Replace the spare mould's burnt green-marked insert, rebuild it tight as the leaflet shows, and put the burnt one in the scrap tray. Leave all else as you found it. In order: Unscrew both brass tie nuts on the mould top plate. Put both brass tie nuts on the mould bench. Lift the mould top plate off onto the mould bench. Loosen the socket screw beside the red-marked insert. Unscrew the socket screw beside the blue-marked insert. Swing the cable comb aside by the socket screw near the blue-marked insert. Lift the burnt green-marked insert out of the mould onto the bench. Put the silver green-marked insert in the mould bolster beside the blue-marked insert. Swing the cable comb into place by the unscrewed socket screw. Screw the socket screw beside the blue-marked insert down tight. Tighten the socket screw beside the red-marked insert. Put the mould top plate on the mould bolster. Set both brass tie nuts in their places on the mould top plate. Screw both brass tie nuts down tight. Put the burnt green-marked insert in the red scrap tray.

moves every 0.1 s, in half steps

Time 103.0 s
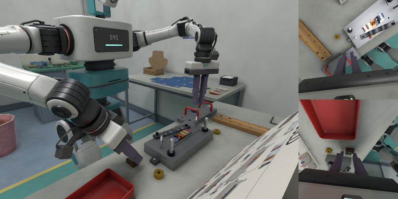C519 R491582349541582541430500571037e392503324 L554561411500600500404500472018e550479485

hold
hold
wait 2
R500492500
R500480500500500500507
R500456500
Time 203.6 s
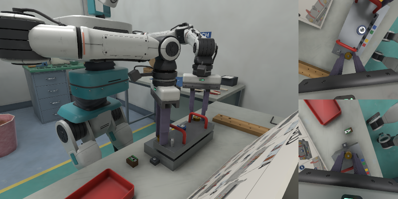C519 R511572357500600500470500595033e441500330 L549571393500600500400500509033e546488466

R500500500500390498500 L500500500500390500500e497488497
R500500500500392500500 L500500500500390500500
R500500500500392500500 L500500500500390502500
R500500500500390500500 L500500500500390502500e497490497
R500500500500390500500e502492500 L500500500500392500500
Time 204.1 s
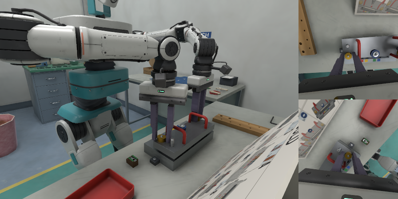C519 R511571356500600500405500532033e441500330 L549571393500600500434500425033e545485466

R500500500500390500500 L500498500500392500500
R500500500500398500467 L500500500500398500467e495486497
R500500500500434500500 L500500500500434500500
R500500500500474500500 L498500500500474500500
R500500500500494500500 L498500500500494500500
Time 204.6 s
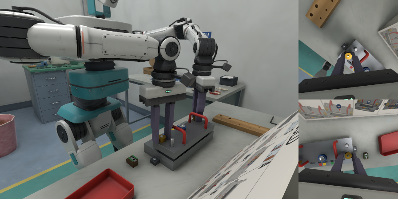C519 R511572357500600500412500452033e441499330 L549571393500600500510500401027e544482465

hold
hold
hold
hold
R500500500500544500500 L498500500500544500500
R500500500500590500500 L498500500500590500500
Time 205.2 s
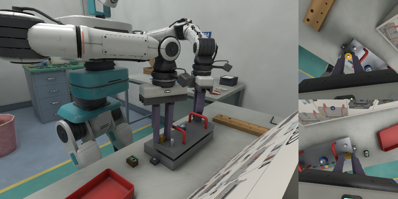C519 R511572357500600500404500473025e441500330 L549571393500600500488500401027e544483465

R500500500500604500500 L498500500500606500500e504510501
R500500500500606500500 L498500500500606500500
R500500500500606500500 L498500500500608500500
R500500500500606500500 L498500500500608500500e503510503
R500500500500606500500 L500500500500608500500
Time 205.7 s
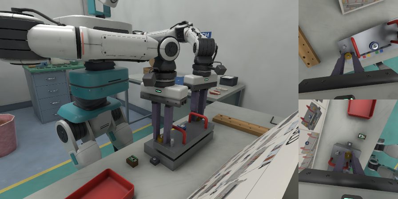C519 R511572357500600500419500559025e441500330 L549571393500600500415500448027e545486466

R500498500500606500500 L500500500500608500500
R500498500500606500500e502494500 L500500500502608500500e500506500
R500498500500606500500 L500500500502606500500
R500498500500606500500 L500500500500606500500
R500498500502606500500 L500500500500606500500e501506502
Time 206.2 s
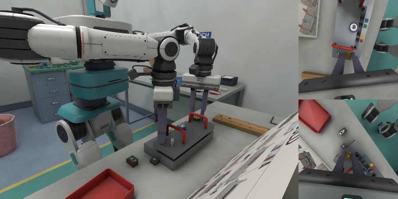C519 R511572357500600500517500599025e441500330 L549571393500600500416500554027e546489466

R500498500502606500500 L500500500500606500500
R500498500502608500500 L500500500500606500500
R500498500502608500500 L500498500500608500500e501504502
R500498498500608500500 L500498500500608500500
R500498498500608500500e502494500 L500500500500606500500
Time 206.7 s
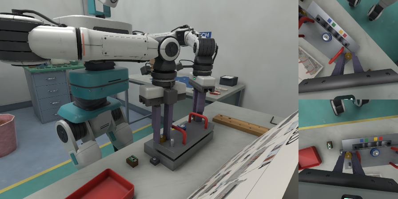C519 R511572357500600500587500548025e441501330 L549571393500600500490500600026e546491467

R500498500500610500500 L500500500500608500500
R500498500500612500500 L500500500500610500500e500504498
R500498500500604500500 L500500500500602500500
R500500500500566500500 L500500500500564500500
hold
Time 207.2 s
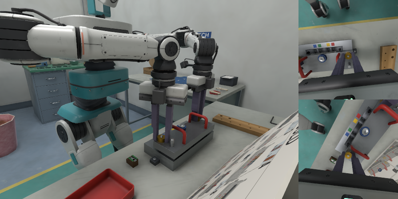C519 R511572356500600500592500462026e441500330 L549571393500600500570500572026e547493467

L500500500500506500500
hold
hold
R500500500500528500500 L500500500500530500500
R500500500500550500500 L500500500500554500500
R500500500500540500500 L500500500500540500500
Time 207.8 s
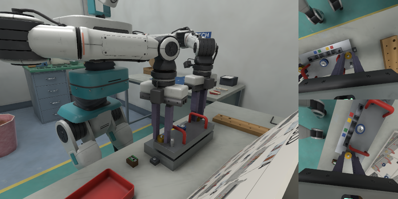C519 R511572357500600500583500444027e441500330 L549571393500600500584500554027e547493467

L500500500500516500500
hold
hold
R500500500500506500510 L500500502500506500510
R500500500500508500507 L500500502500508500506
R500500500500508500500
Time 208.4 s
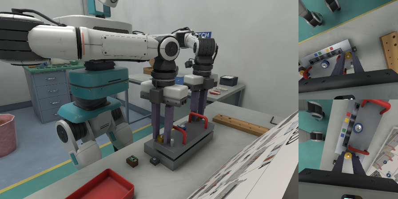C519 R511572357500600500580500440036e441500330 L549571393500600500586500550027e547494467

L500500500
hold
hold
hold
hold
R500490500 L500492500
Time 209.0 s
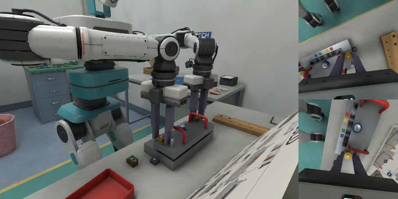C519 R511572357500600500579500438033e441500330 L549571393500600500587500549033e547494467

R500480500 L500482500e499482504
R500470500 L500472500
R500464500 L500464500
R500458500 L500458500
R496460499502500500517 L497456503500502500540
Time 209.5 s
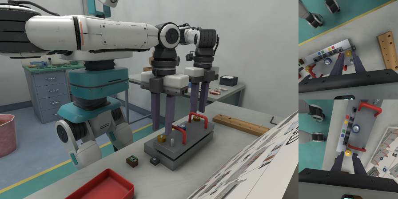C519 R511564357500600500579499438033e441497330 L549564393500600500587500549033e547489468

R477478492500504500500 L489460518500508500540
R457502483500508500500 L478466536500516500540
R441528479500508502500 L468476554500520500540
R436544477500510502500 L462484560500522500540e514482557
R436550477500510500500 L467490556501520502540
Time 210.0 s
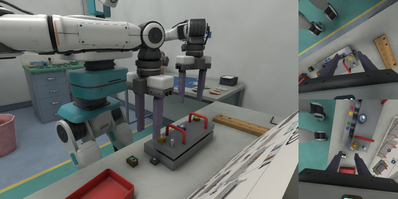C519 R499566352500600499575500433050e429498325 L542555404501600499593499536083e550484479

R438550478502510500500 L473494543501514502527
R455546482502508500500e453508490 L484496523502508500500
R474538489500506500500e476506498
R491520496 L500502502
R498508500
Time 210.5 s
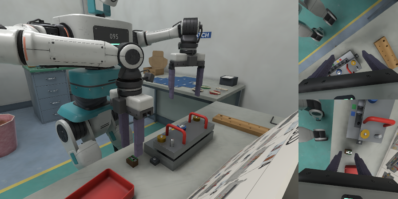C519 R489576349501600500570500429050e418501323 L539554410500600500596500529110e551482483

hold
hold
hold
hold
R500516500
R500530500
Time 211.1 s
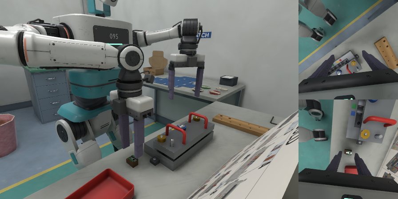C519 R489578349500600500570500429050e418502323 L539554410500600500596500529110e551482483

R500536500500498500500
R500532500
R498526500
R500520500500500500460
R500514500500500500460
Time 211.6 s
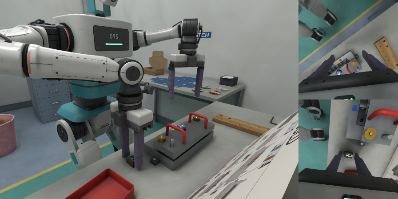C519 R489586349500600500571500429050e419505324 L539554410500600500596500529110e551482483

R500510500500500500460
R500504500500500500460
R500502500500500500490
R500502500500500500490
R500502500500500500490
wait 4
R500490500
R500478500
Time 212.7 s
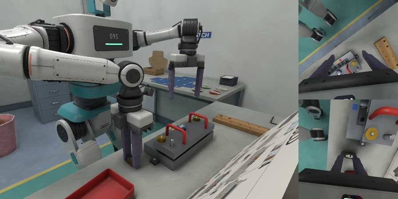C519 R489586349500600500571500429033e419506324 L539554410500600500596500529110e551482483

R502462500
R499454498
R488458474
R476468448
R467478426
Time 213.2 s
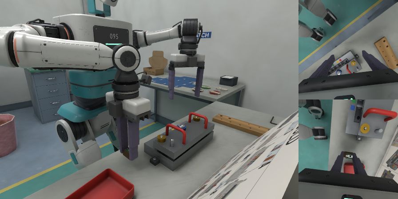C519 R486576343500600500571500429033e414502323 L539554410500600500596500529110e551482483

R462488414
R461494410
R462496414e454490501
R466506423e467492502
R474518440
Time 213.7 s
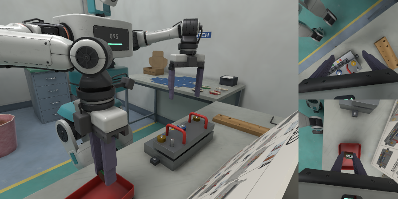C519 R476575320500600501571500429033e401500323 L539554410500600500596500529110e551482483

R484532467
R495538488
R500538498
R502532500
R500522502
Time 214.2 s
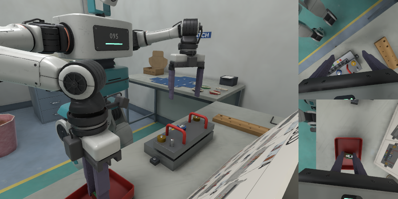C519 R474584316500600500571500429033e400503323 L539554410500600500596500529110e551482483

R500514500500498500512
R500506500500496500500
R500502500500496500500
hold
R500502500500498500500
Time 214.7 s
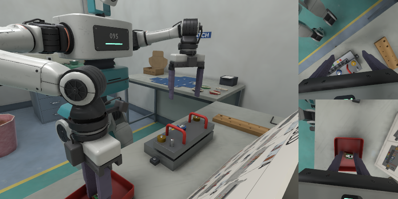C519 R474586316500600500572500431045e400503323 L539554410500600500596500529110e551482483

hold
hold
hold
hold
R500490500
R500480500
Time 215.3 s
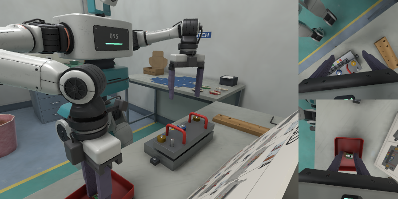C519 R474585316500600500573500432045e400503323 L539554410500600500596500529110e551482483

R500472500
R499464504500498500540
R497452518500490500540
R493444535500480500540
R488438555500472500540
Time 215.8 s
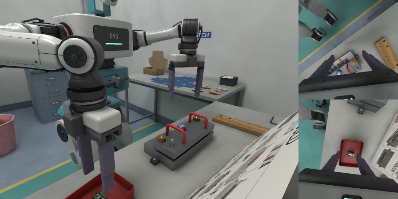C519 R473572321500600500580500440075e398500323 L539554410500600500596500529110e551482483

R486436569500468500540
R485436575500468500526
R485436573501470502500
R488446563501472502500e504478499 Le500502500
R491458551502478500500
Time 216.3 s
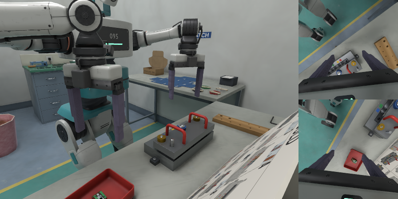C519 R469556340500600499594499465111e396495323 L539554410500600500596500529110e551482483

R494478530502488500500
hold
R500500500
hold
hold
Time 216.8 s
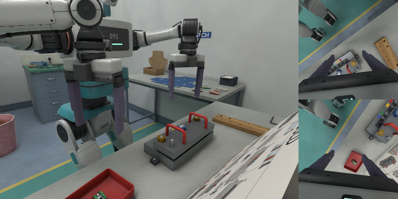C519 R469554342500600500595500468111e396494323 L539554410500600500596500529110e551483483

hold
hold
hold
hold
hold
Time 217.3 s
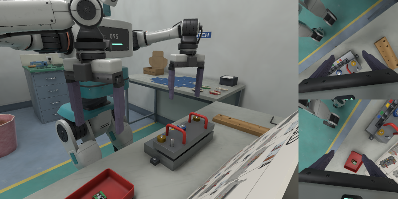C519 R469554342500600500595500467111e396494323 L539554410500600500596500529110e551483483

done
